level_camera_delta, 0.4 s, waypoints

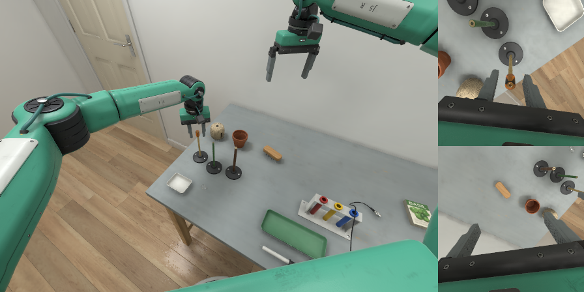R 215 257 548, 0 100 0, -99 0 -17, 110. L -91 513 553, 1 100 0, -99 0 -17, 42. Camera 1468, 0 73 69, 100 0 0

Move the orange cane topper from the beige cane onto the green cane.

R500500500500500500500 L499497499500500500500
